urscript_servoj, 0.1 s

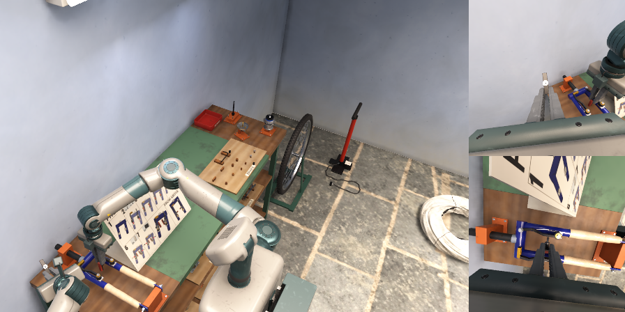R joints 101 12 -106 81 -77 77 155, 657 1 140, 0 2 -100, -100 -2 0, 11. L joints 110 56 -101 130 -130 60 71, 663 207 321, 79 -24 -56, -29 -96 0, 11. Torso joints 737. Base. Camera -188 642 1568, 31 -69 -66, -89 -46 6
servoj([1.7568, 0.2042, -1.8490, 1.4100, -1.3431, 1.3508, 2.7028]) # right
rq_move(233) # right
servoj([1.9218, 0.9832, -1.7643, 2.2707, -2.2676, 1.0539, 1.2435]) # left
rq_move(233) # left
set_torso([0.737])
set_base([0.000, 0.000, 0.0000])

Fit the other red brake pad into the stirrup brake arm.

servoj([1.7569, 0.2126, -1.8483, 1.4215, -1.3488, 1.3438, 2.6981]) # right
rq_move(254) # right
rq_move(240) # left
set_base([0.000, 0.000, -0.0002])
